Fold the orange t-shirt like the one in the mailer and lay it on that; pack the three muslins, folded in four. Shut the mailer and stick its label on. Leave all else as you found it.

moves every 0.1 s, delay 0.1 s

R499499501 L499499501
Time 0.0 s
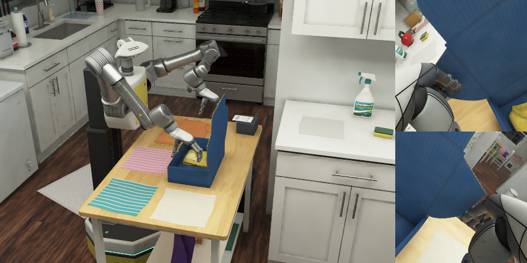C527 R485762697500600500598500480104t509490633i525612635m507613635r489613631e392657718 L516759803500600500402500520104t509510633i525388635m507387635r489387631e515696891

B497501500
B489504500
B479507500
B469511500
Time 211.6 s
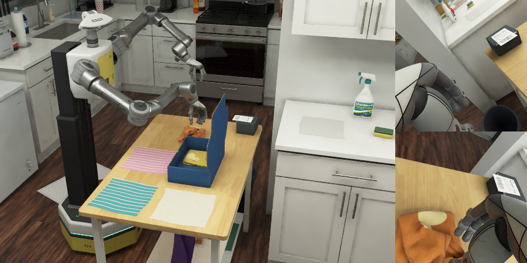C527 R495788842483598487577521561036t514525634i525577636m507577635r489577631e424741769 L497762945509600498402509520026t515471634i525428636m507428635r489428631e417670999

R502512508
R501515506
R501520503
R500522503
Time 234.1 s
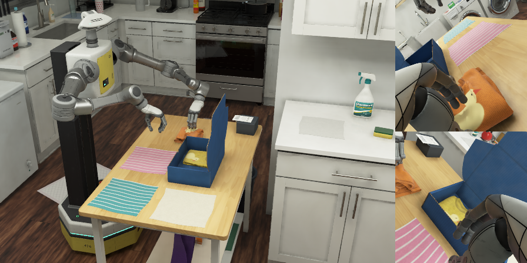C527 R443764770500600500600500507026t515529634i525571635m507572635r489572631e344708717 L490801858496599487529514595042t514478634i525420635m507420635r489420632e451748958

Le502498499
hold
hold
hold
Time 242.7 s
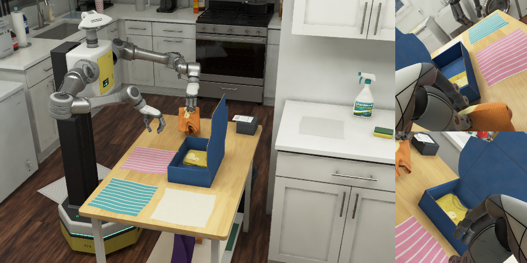C527 R443764769500600500600500506026t515529634i525571635m507572635r489572631e343708717 L487766841499600495501505600001t517460635i526443636m507441637r489448632e461731950

L502488500500487500500t502485495
L502489500500486500500t502485495
L502489501500486500500t502485495
L502490500500487500500t502485495
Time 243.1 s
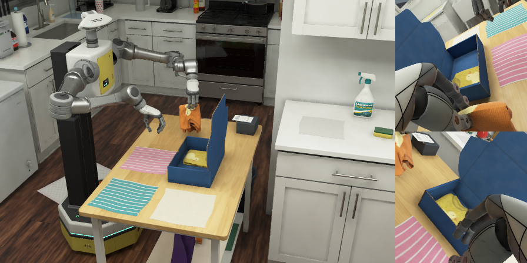C527 R443764769500600500600500506026t515529634i525571635m507572635r489572631e343708717 L489761841500600496479504598001t517459635i526443636m507441637r489448632e461730951

L503490500500487500500t502485495
L503490500501487500500t502485496
L503490500501487500500t502485496
L503491500500487500500t502485495
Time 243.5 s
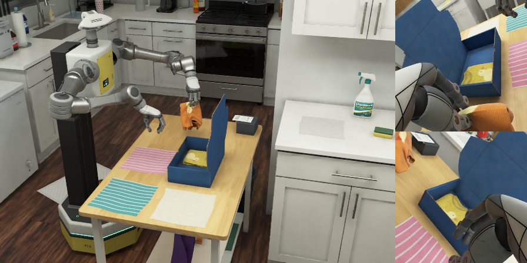C527 R443764769500600500600500506026t515529634i525571635m507572635r489572631e343708717 L490757840500600497461503592001t517459635i526443636m507441637r489448632e461729949

L503491501500486500500t502485495
L504491501501486500500t502485495
L504492500501487500500t502485495
L504493500500487500500t502485495e503495492
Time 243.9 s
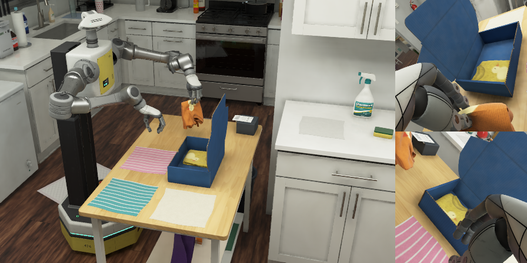C527 R443764769500600500600500506026t515529634i525571635m507572635r489572631e343708717 L492754840500600497445502583001t517459635i526443636m507441637r489448632e462728947

L504493500500487500500t502485495
L505492501501486500500t502485495
L505493501501486500500t502485495
L506494500501487500500t502485495
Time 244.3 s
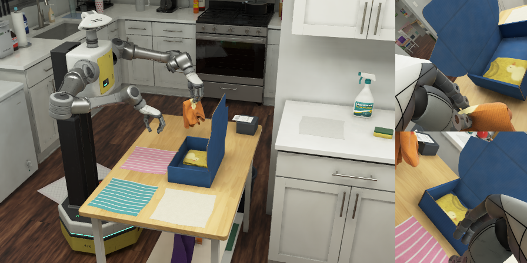C527 R443764769500600500600500506026t515529634i525571635m507572635r489572631e343708717 L495752840500600498429502571001t517459635i526443636m507441637r489448632e463727944

L506495500501487500500t502485495
L506495500500487500500t502485495
L506495501500486500500t502485496
L506495501501486500500t502485496
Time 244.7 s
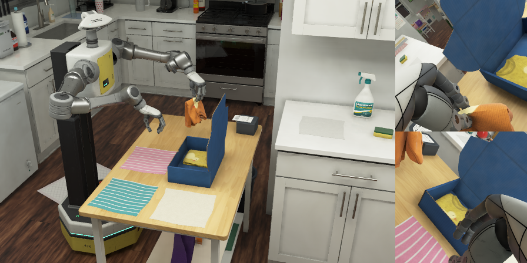C527 R443764769500600500600500506026t515529634i525571635m507572635r489572631e343708717 L498750839500600498415501553001t517459635i526443636m507441637r489449632e464726940

L506496500501487500500t502485495
L507497500501487500500t502485495i498508498m500508497
L507497500500487500500t502485495
L507498500500488500500t502485495
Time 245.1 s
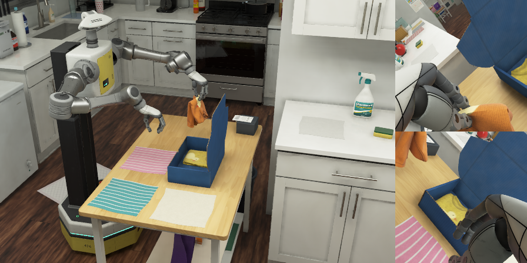C527 R443764769500600500600500506026t515529634i525571635m507572635r489572631e343708717 L501749839499600499407500538000t517459636i526443636m507441637r489449632e465725934

L506498501501489500500t502484495i498509497
L504498501501492499500t502484495
L502499501500495499500t502484495
Lt502483495
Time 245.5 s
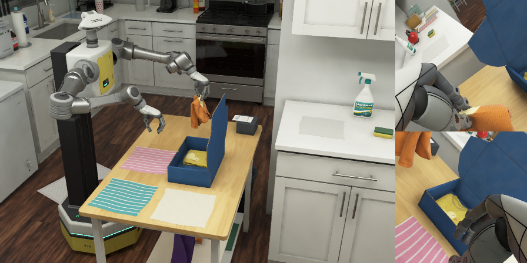C527 R443764769500600500600500506026t515529634i525571635m507572635r489572631e343708717 L503749839500600500403500526000t517459636i526444636m507442637r489449632e465725931

Lt502483495i497508497
Lt502483495
Lt502483495
Lt502483495i498509497m499508497
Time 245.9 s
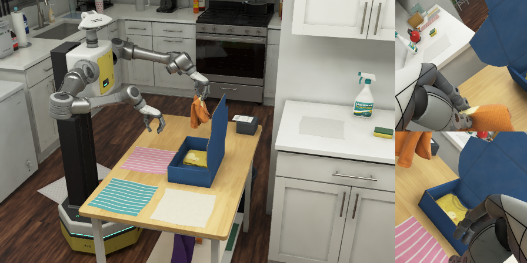C527 R443764769500600500600500506026t515529634i525571635m507572635r489572631e343708717 L503749839500600500403500526000t517459636i525444636m507442637r489449632e465725931

Lt502483494m499508496
Lt502483494m499509496
Lt502482494i498509497
Lt502482495
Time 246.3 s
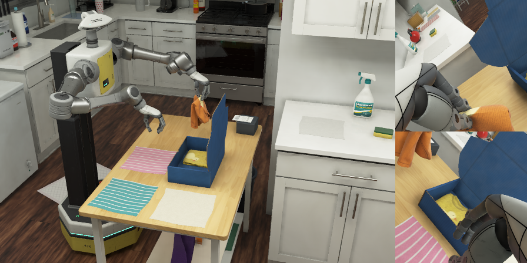C527 R443764769500600500600500506026t515529634i525571635m507572635r489572631e343708717 L503749839500600500403500526000t517460636i525445636m507443637r489449632e465725931

Lt502482495
Lt502482494
Lt502482494
Lt502482494
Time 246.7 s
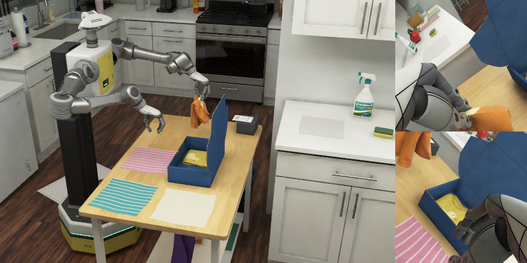C527 R443764769500600500600500506026t515529634i525571635m507572635r489572631e343708717 L503749839500600500403500526000t517460636i526445636m507442637r489449632e465725931

Lt502482494
Lt502482494
Lt502482494
Lt502482494
Lt502482494
Lt502481494
Lt502481494 B500497500
Lt502481494 B500489500
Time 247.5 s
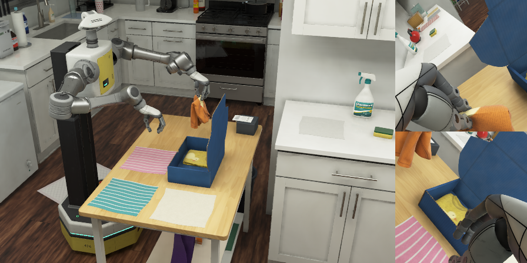C527 R443764769500600500600500506026t515529634i525571635m507572635r489572631e343708717 L503749839500600500403500526000t517460636i526445636m507443637r489449632e465725930

Lt502481494 B500478500
L498499497501500500500t502481494 B500467500
Lt502481494 B500457500
Lt502481494 B500449500
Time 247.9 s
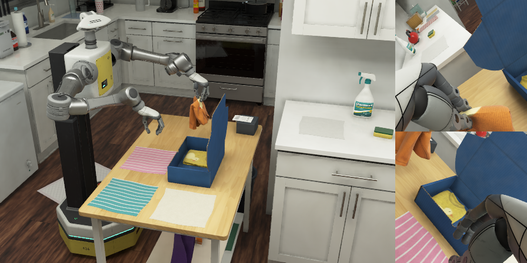C527 R440764757500600500600500506026t515529634i525571635m507572635r489572631e341708704 L501749826500600500403500526000t517460636i526445636m507443637r489449632e462724917

Lt502481494 B500443500
Lt502481494 B500440499
Lt502481494 B500439499
Lt502481494 B500441500
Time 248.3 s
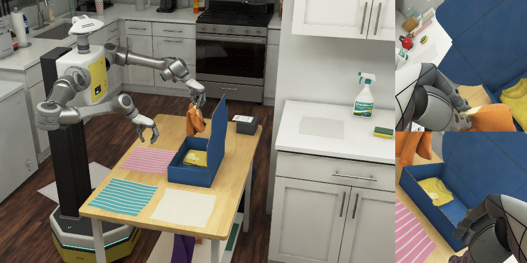C527 R435764735500600500600500506026t515529634i525571635m507572635r489572631e335708680 L496749804500600500403500526000t517460636i526445636m507443637r489449632e457724893

Lt502481494 B500445500
Lt502481494 B500451500
L500498504t502481494 B500460500
Lt502481494 B500471500
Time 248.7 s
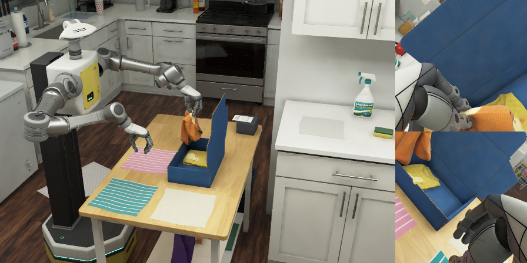C527 R431764713500600501600500506026t515529634i525571635m507572635r489572631e331708660 L491749782500600501403500526000t517460636i526445636m507443637r489449632e453724873

R500498504 Lt502481494 B500482499
Lt502481494
Lt502481494
Lt502481494
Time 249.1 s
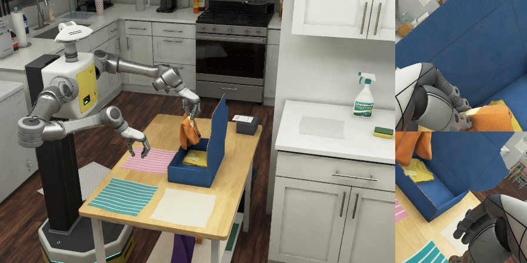C527 R429764707500600500600500506026t515529634i525571635m507572635r489572631e331708655 L490748776500600500403500526000t517460636i526445636m507443637r489449632e452724868

Lt502481494
L498499498t502481494
Lt502481494
Lt502481494
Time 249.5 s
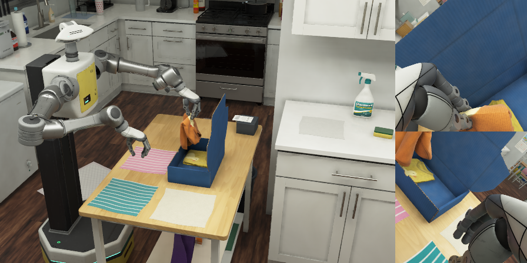C527 R429764707500600500600500506026t515529634i525571635m507572635r489572631e330708655 L490748776500600500403500526000t517460636i526445636m507443637r489449632e452724868

Lt502481494
Lt502481494
Lt502481494
Lt502481494
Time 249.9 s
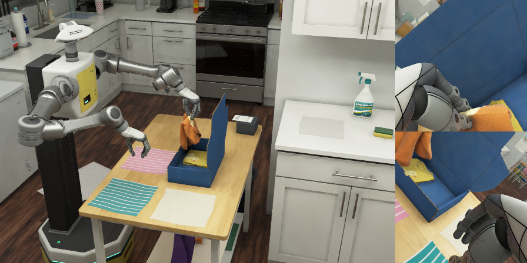C527 R430764707500600500600500506026t515529634i525571635m507572635r489572631e330708655 L490749776500600500403500526000t517460636i526445636m507443637r489449632e452724868

Lt502481494
L500500501t502481494
L503503501499500498500t502481494
L507507500499500495500t502481494
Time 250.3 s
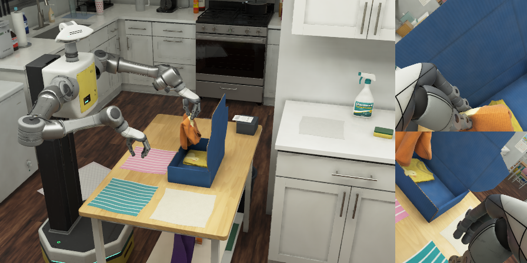C527 R429764707500600500600500506026t515529634i525571635m507572635r489572631e330708655 L491749776500600500403500526000t517460636i526445636m507443637r489449632e452725868

L510511499498500493500t502481494
L513514499497500492500t502481494
L515517499497500491500t502481494
L516517498497500490500t502482494
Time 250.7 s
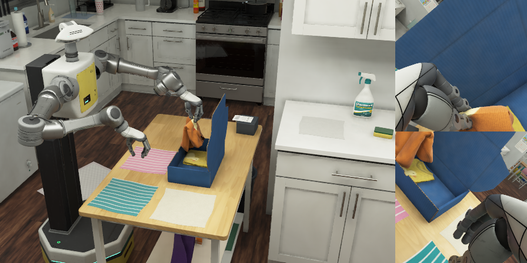C527 R429764707500600500600500506026t515529634i525571635m507572635r489572631e330708655 L496754775510599498404510526000t517460636i526445636m507443637r489449632e451729869

L516518498497500490500t502482494
L517518498497500490500t502482494
L517519498497500490500t502482494
L516518497497500490500t502482494
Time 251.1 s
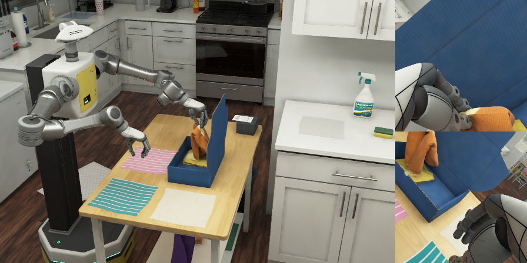C527 R429764707500600500600500506026t515529634i525571635m507572635r489572631e330708655 L504762774524597494406525525000t517460636i526445636m507443637r489449632e449736869

L515517498497500490500t502482494e495514498
L514515499497500491500t502482495e496511499
L511512499497500493500t502482495e496510498
L507508500498500495500t502482494e497508497
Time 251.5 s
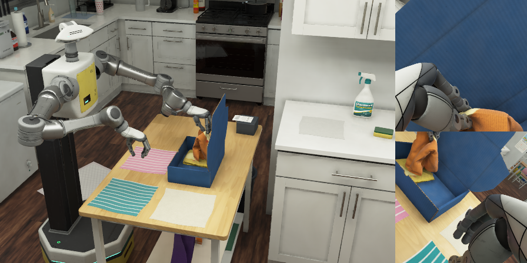C527 R429764707500600500600500506026t515529634i525571635m507572635r489572631e330708655 L512769772536593491410537524000t517460636i526445636m507443637r489449632e447741869

Lt502482494e498505498
L500500501t502482494
Lt502482494
Lt502482494
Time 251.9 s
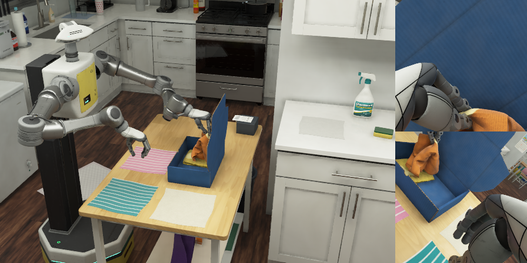C527 R429764707500600500600500506026t515529634i525571635m507572635r489572631e330708655 L513771772539592490412540524000t517460636i526445636m507443637r489449632e446742869

Lt502482494
Lt502482494
L500498501t502482494
Lt502482494
